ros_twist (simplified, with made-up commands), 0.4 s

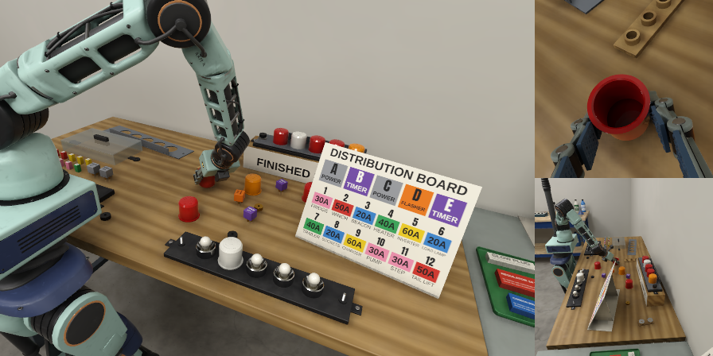R 471 -139 38, 46 54 -71, 76 -65 -1, 51. Base. Camera -302 -611 558, 82 29 -49, 37 -93 8

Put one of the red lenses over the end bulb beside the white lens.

twist: {linear: {x: 0.002, y: 0.005, z: 0.032}, angular: {x: -0.55, y: 0.50, z: 0.01}}
gripper: {position: 0.046}
cmd_vel: {linear: {x: 0.000, y: 0.000}, angular: {z: 0.000}}
